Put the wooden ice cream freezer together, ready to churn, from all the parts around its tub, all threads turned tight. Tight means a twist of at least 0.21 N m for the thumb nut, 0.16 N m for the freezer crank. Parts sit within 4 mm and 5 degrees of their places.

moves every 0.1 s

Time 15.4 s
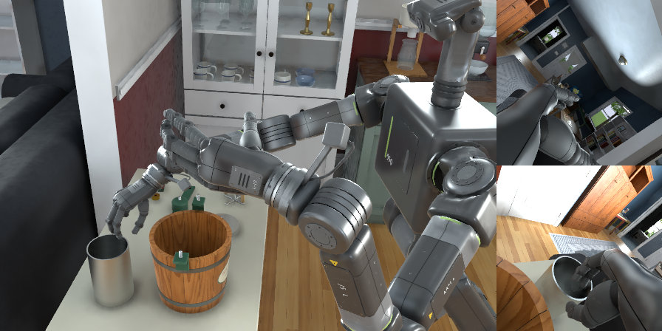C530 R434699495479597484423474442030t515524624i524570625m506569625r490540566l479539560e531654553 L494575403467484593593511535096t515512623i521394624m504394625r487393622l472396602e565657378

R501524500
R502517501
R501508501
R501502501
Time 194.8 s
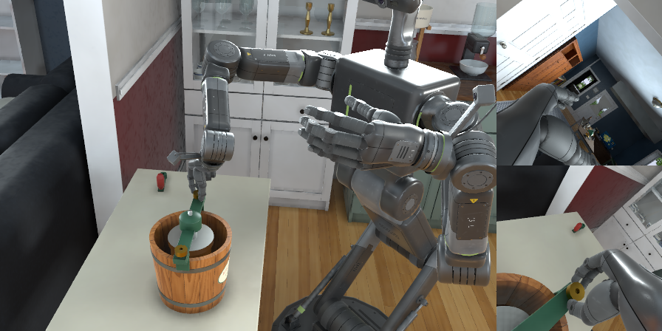C530 R478684522499600500459500591023t514528624i524567625m505565625r490543556l478542551e490609571 L539575416426484566565511575096t515512623i521394624m504394625r487393622l472396602e614656428

R500499501500462499500t500498500i500502500m500501500
R501499501500451500500t500498500i500502500m500502500e498485524
R501499501500446500500t500497500i500504500m500503500
R502499502500445500500t500496500m500505500r500499502l501498502
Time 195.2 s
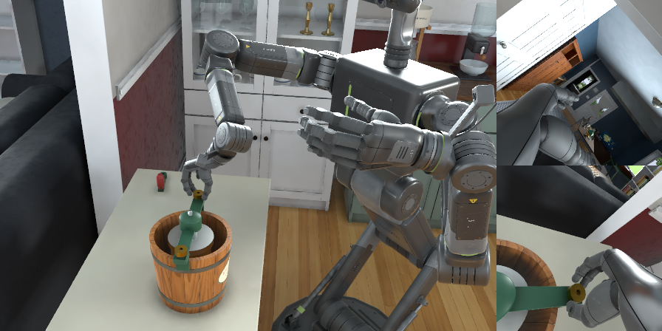C530 R477684522500600500413500550029t514525624i524570625m505568625r490543556l478542551e488604580 L539575415426484566565511575096t515512623i521394624m504394625r487393622l472396602e614656428

R501499503500445500500t500496500i500503500r500498506l500499502e500490543
R500499503500445500500m501503500r500498506l500498505
R501499502500445500500t501499500r500500502l500499504e503505553
R500499502499446500500r500500502l500500502
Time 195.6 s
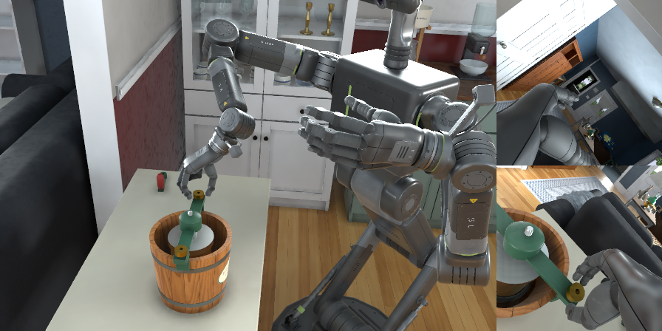C530 R478685523500600501403500474036t515521624i524572625m506573625r490541562l478539556e488602600 L539575416426484566565511575096t515512623i521394624m504394625r487393622l472396602e614656428

R500499502499447500500r500500502l501500502
R499499502499450500500
R499499501500459500500r500500502e507492521
R499498500499469500500r500500502l500500502
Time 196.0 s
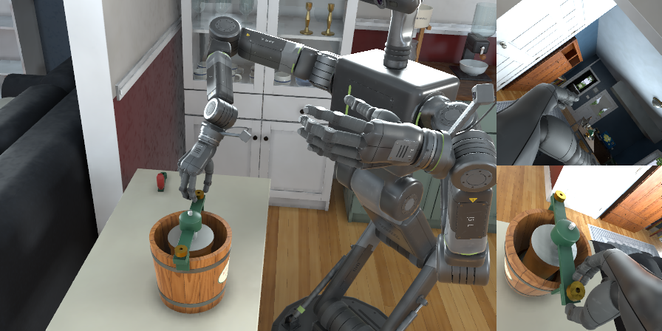C530 R478685523500600501442500418036t515521624i524572625m506573625r490541564l479539558e491603615 L538574416426484566565511575096t515512623i521394624m504394625r487393622l472396602e614656428

R499498500499474500500
R499499501500476500500
R499498501500476500500e500500499
R500499501500475500500e498516506
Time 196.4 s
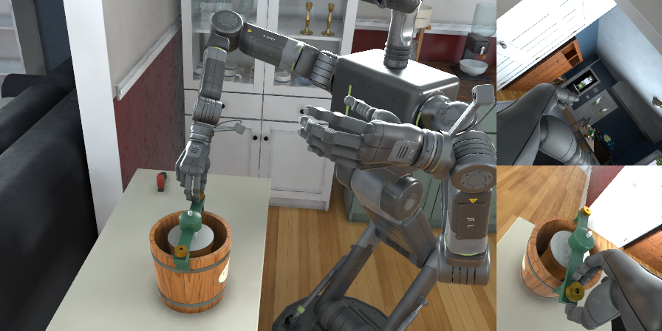C530 R477684523500600500474500403036t515521624i524572625m506573625r490541566l478539560e492599615 L539575416426484566565511575096t515512623i521394624m504394625r487393622l472396602e614656428

R500499501499475500500e497529510
R500500501500474500500e497535510
R500500501500473500500e496534505
R501499501500467501500e496538497
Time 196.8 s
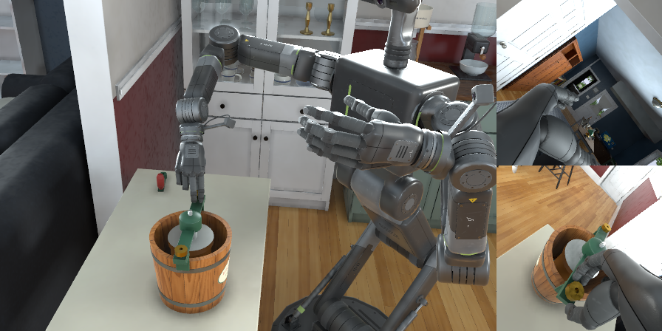C530 R477685523500600500510500401036t515521624i524572625m506573625r490541566l478539560e490612618 L538575416426484566565511575096t515512623i521394624m504394625r487393622l472396602e614656428

R501498501500458501500
R501499501500451500500
R500499499499448500500
R501499499499451500500
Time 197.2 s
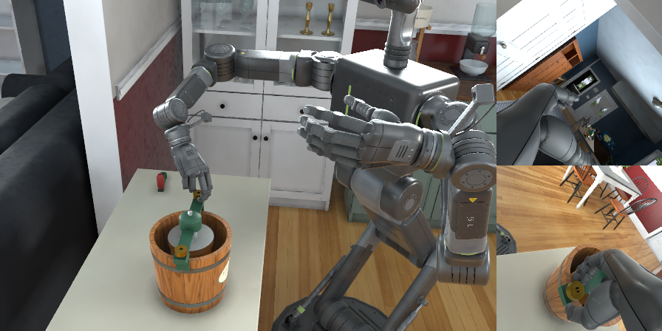C530 R477685523500600500567500426036t515521624i524572625m506573625r490541566l478539560e487623608 L538575416426484566565511575096t515512623i521394624m504394625r487393622l472396602e614656428

R501499500500459500500e495503463
R501499501500474500500
R501498501500488500500
hold
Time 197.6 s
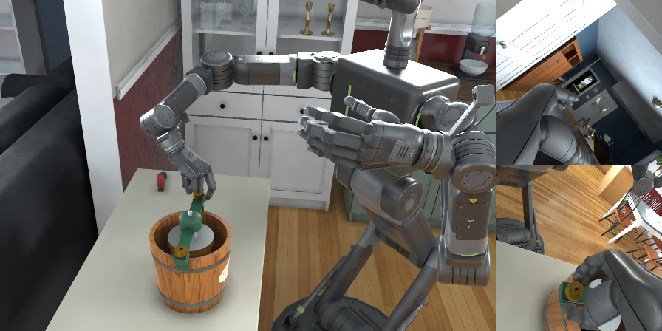C530 R477684522501600499591499459036t515521624i524572625m506573625r490541566l478539560e486624597 L539575415426484566565511575096t515512623i521394624m504394625r487393622l472396602e614656428

hold
hold
R500500501501501501500t500502500i500497500m500497500
Rt500508500i500491500m500491500
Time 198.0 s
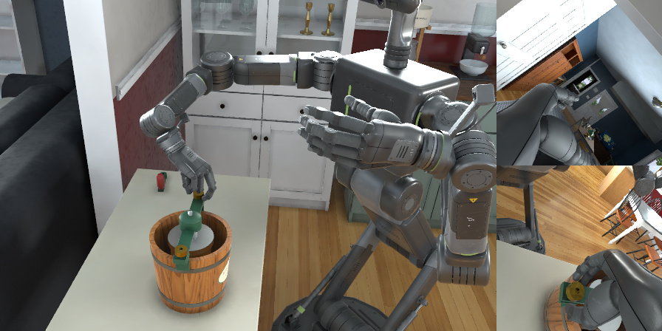C530 R477685523500600500591500459035t515522624i524572625m506572625r490541566l478539560e486624597 L539575416426484566565511575096t515512623i521394624m504394625r487393622l472396602e614656428

R501499501t500501500i500499500m500499500
Rt500505499i500498499m500498499r500500499l501500499
R500499502500501501500t501508498i499497499m500498498r500500497l501500497
R500499502500503500500t501511498i499494499m500494499
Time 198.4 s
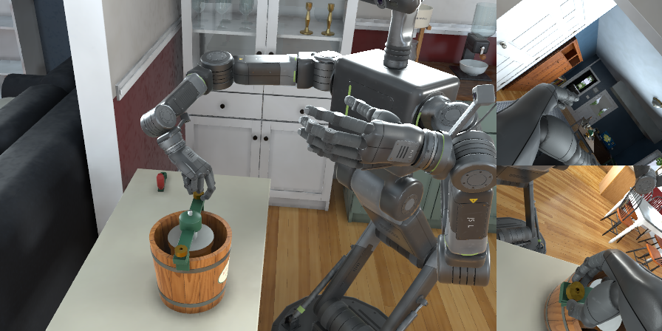C530 R477685523499600500591501458024t515528623i524568625m506568624r490541564l479539558e486623597 L539575416426484566565511575096t515512623i521394624m504394625r487393622l472396602e614656428

R500499502500512500500r500500497l501500497
R501499502500524500500r500500497
R501499502500539501500i499494499l500500498e506493536
R500499502500550501500t501508498m499495498r500500497l500500498
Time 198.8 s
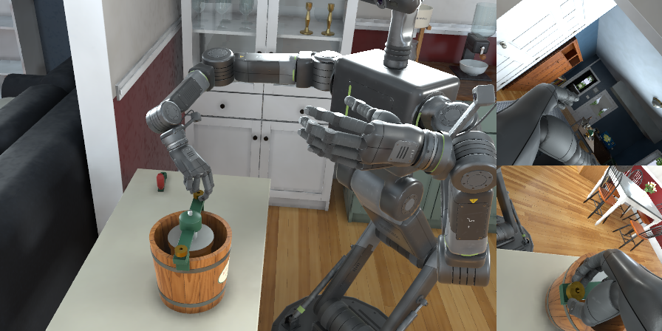C530 R477684523499600501578501438022t515529623i524567625m507567625r490540561l479539555e487622606 L539575416426484566565511575096t515512623i521394624m504394625r487393622l472396602e614656428

R500499502499551500500l500500498e510484539
R500499502499547500500
R500499501499542501500r500501498l500501498
R500499501499537501500e505480512 Le500501500
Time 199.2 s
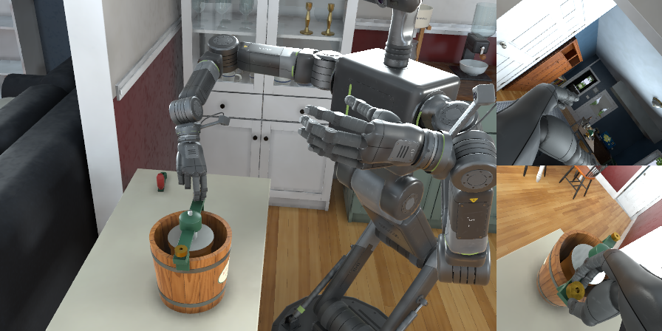C530 R477685523499600501516502401022t515529623i524567625m506566625r490540558l479540553e490616618 L539575416426484566565511575096t515512623i521394624m504394625r487393622l472396602e614656428

R501499501499533501500
R501499501500531500500r500501499l500501499e502480500
R501499501500531500500
R501499501500533500500
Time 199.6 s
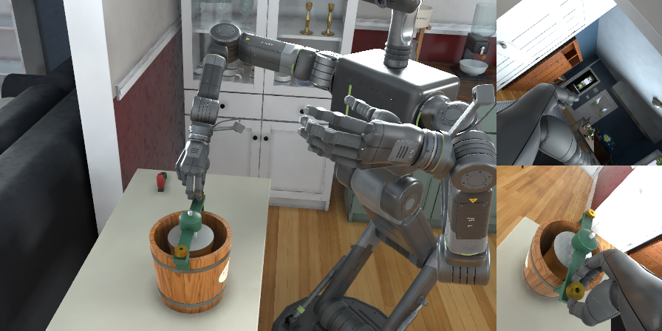C530 R478685523499600501472501404022t515529623i524567625m506566625r490542557l478541551e491609619 L539575416426484566565511575096t515512623i521394624m504394625r487393622l472396602e614656428

R500499501499534500500r499501499
R500499501499536500500
R500499500500543501500e492504479
R500499500500549501500
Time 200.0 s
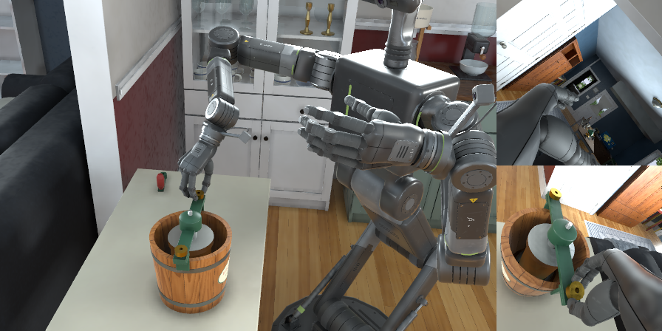C530 R478685523500600501434501425022t515529623i524567625m506566624r490542556l478541551e489611615 L539575416426484566565511575096t515512623i521394624m504394625r487393622l472396602e614656428

R500499500499554501500e489503457
R500499500499557501500
R499499500500559500500t501509498m501497499e493504443
R499499500500559500500
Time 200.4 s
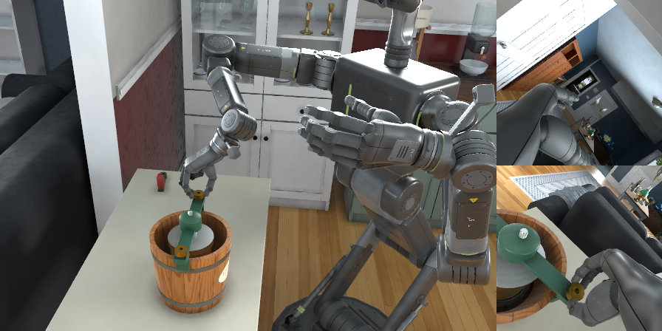C530 R478685523500600500400500502022t514528624i523566625m506565624r489542556l478541551e486613596 L539575416426484566565511575096t515512623i521394624m504394625r487393622l472396602e614656428

R499499500500559500500e500509449
R500499501500557500500e503501452
R500499501500549500500e505487460
R500499501500538500500e506482469 Le498502499
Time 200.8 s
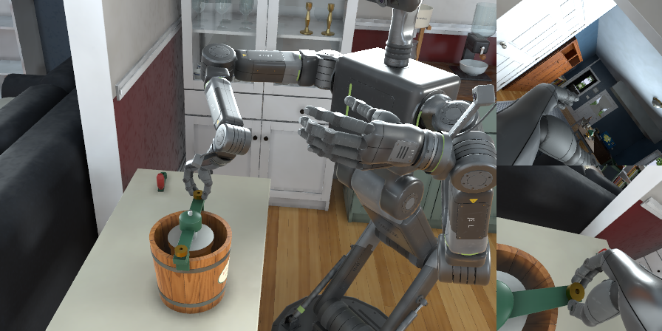C530 R478685522499600500429499570022t513528624i523565625m507565624r489542556l478541551e488613578 L539575416426484566565511575096t515512623i521394624m504394625r487393622l472396602e614656428

R500498501500523500500
hold
R499499502500502499500t504510498
hold
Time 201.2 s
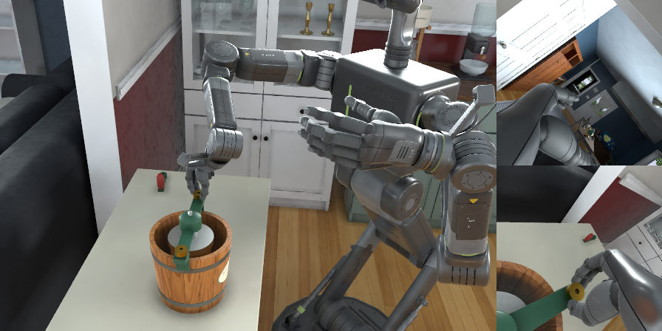C530 R478684522499600501444499583022t513528624i523566625m507565625r489542556l478541551e489610574 L539575416426484566565511575096t515512623i521394624m504394625r487393622l472396602e614656428

hold
Rt502506499i500498500m500499500
R499499501500498500500t500501500i500499500m500499500
R500499501500489500500t500499500i500501500m500501500e500494504
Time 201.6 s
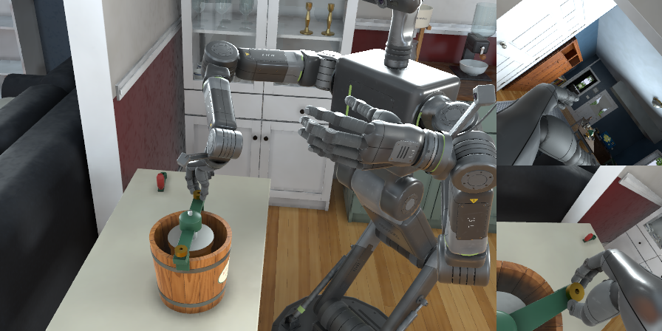C530 R478684522499600501444499583023t514527624i523566626m507566625r489542556l478541551e489610574 L539575416426484566565511575096t515512623i521394624m504394625r487393622l472396602e614656428

R500500501500477500500t500499500i500502500m500502500
R500500502500463499500t500498500i500503500m500503500
R501499502500454499500t500497500i500503500m500503500e498487529
R501499502500449499500t500495500i500504500m500504500r500498502l500499502
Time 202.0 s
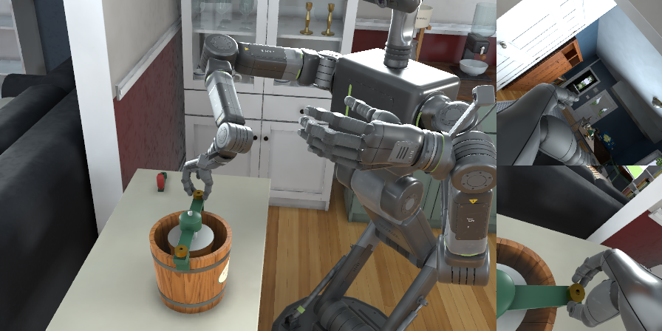C530 R477685522499600501413499549029t514525624i523569626m507569625r489542556l478541551e488606581 L539575415426484566565511575096t515512623i521394624m504394625r487393622l472396602e614656428

R501499502500448500500t501496500r500498506l500499503e500489540
R501499502500448500500i500502500m500503500l501497504
R501499502500448500500i500501500l501499505e504494547
R500499502500448499500i500501500r500500502e506503550
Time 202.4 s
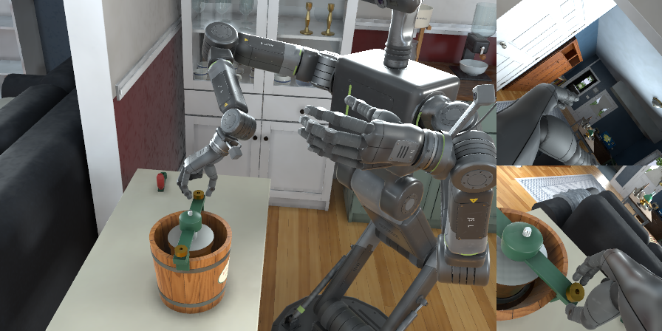C530 R478685523499600501403499478036t514521624i523572626m507573625r490540562l478539556e488603598 L539575416426484566565511575096t515512623i521394624m504394625r487393622l472396602e614656428

R500499502500448499500r500500502l500501503
R499499502500451499500l500500502
R499498502499454500500r500500502
R499499502499461500500r500500502
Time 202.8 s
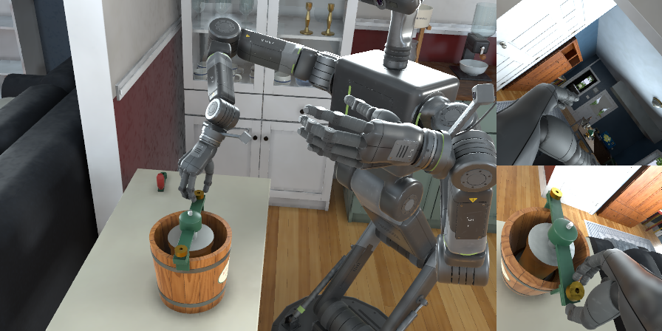C530 R478685523499600502440501420037t514521624i524573626m507573625r490540564l478539559e490604614 L539574416426484566565511575096t515512623i521394624m504394625r487393622l472396602e614656428

R499499501499468499500
R499498500500472499500
R499498500500474500500e500502503
R499498500500474501500e498519507
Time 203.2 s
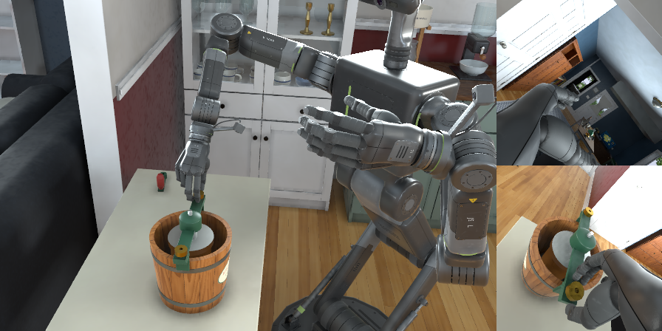C530 R477684523500600501477501403037t514521624i524573626m507573625r490540566l478539559e491602616 L539575416426484566565511575096t515512623i521394624m504394625r487393622l472396602e614656428

R500500502500472500500
R501500502500478500500
R501499501499488500500
hold
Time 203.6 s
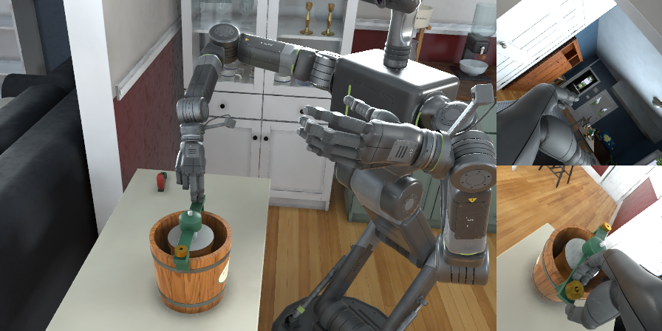C530 R477685523499600501506501400037t514521624i524573626m507573625r490540566l478539559e490609618 L538575416426484566565511575096t515512623i521394624m504394625r487393622l472396602e614656428

hold
hold
hold
Ri500499500
Rt501506500i500494500m500494500
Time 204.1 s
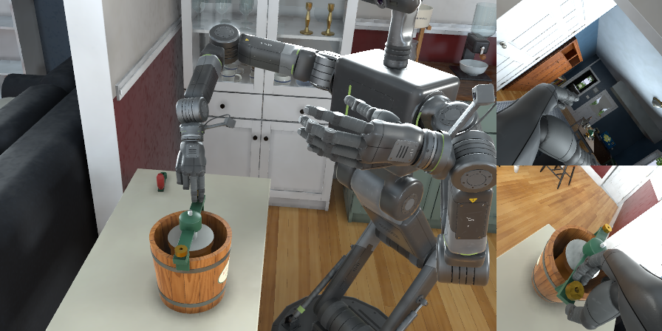C530 R477685523499600500507500400037t514521624i523573626m507573625r490540566l478539559e490610618 L539575416426484566565511575096t515512623i521394624m504394625r487393622l472396602e614656428

R501499500500501499500t501510500m500489500
Rt500504500i500494500m500494500
Rt500503500i500499500
R502498501500501500500i500498499m500499499
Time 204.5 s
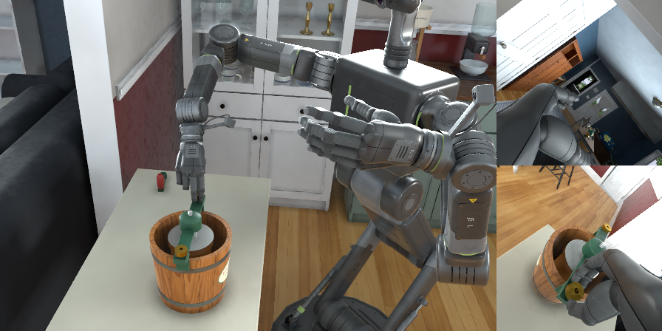C530 R477685523500600501506500400024t515527624i524568626m507566625r490540566l478539559e490610618 L539575416426484566565511575096t515512623i521394624m504394625r487393622l472396602e614656428

R502498501499502500500t500506499i500496499m500496499r500500499l501500499
R501498501499508500500t501509497i499494498m499494498r500500497l501500497
R501499501500516500500t501510497i499494498e502495504
R502499501500523500500t502510497i499493498m500494498r500500497l501501497e502500506
